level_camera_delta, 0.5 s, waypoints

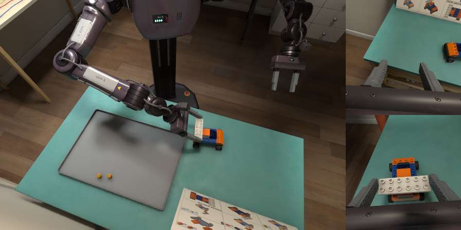R 103 701 360, 79 60 -10, -12 0 -99, 95. L 437 606 486, -9 64 -76, -99 -1 12, 60. Base. Camera 807, 0 86 51, 100 0 0

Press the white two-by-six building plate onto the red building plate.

R500508500500500500489 L499500500501500499500 B500500500
